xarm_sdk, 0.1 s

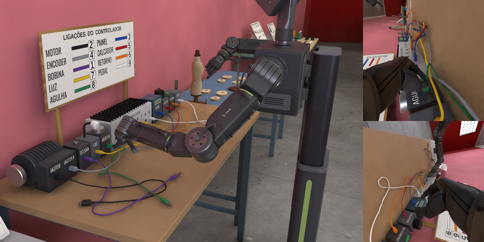R 449 -368 224, 58 5 -81, -9 100 0, 14, tips 12 21 104, 13 58 105, 6 36 62, -8 34 55, -18 33 50. L 624 250 48, 71 -3 -70, 1 100 -3, 0, tips 13 -34 104, 13 -48 105, 6 -38 53, -8 -34 48, -18 -34 44. Base. Camera -141 1467 652, 35 -88 -33, -93 -38 2
right.set_servo_cartesian([448.8, -368.4, 224.4, -179.8, 35.5, -174.7])
right.set_gripper_position(145)
right.move_thumb(12.5, 20.7, 104.4)
right.move_index(12.7, 57.7, 105.4)
right.move_middle(5.7, 36.3, 61.7)
right.move_ring(-8.3, 33.6, 55.5)
right.move_little(-18.1, 33.0, 50.0)
left.set_servo_cartesian([624.0, 249.8, 48.4, -177.2, 45.3, -178.5])
left.set_gripper_position(0)
left.move_thumb(13.2, -33.9, 104.4)
left.move_index(13.4, -47.8, 105.5)
left.move_middle(5.7, -37.6, 52.7)
left.move_ring(-8.4, -34.3, 48.0)
left.move_little(-18.1, -33.7, 43.9)
base.move(0.0, 0.0, 0.0)

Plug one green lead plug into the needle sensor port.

right.set_servo_cartesian([449.6, -368.4, 223.9, -179.8, 35.5, -174.7])
right.set_gripper_position(149)
right.move_thumb(12.6, 20.7, 104.4)
right.move_index(12.5, 56.9, 105.3)
right.move_middle(5.7, 36.4, 61.9)
right.move_ring(-8.3, 33.5, 55.5)
right.move_little(-17.6, 33.2, 49.5)
left.set_servo_cartesian([634.6, 250.2, 48.5, -177.2, 45.4, -178.5])
left.move_thumb(14.5, -49.0, 98.6)
left.move_index(16.1, -32.1, 99.0)
left.move_middle(5.7, -37.5, 52.5)
left.move_ring(-8.4, -34.4, 47.7)
left.move_little(-18.1, -34.7, 42.9)
base.move(-0.1, 0.0, 0.0)
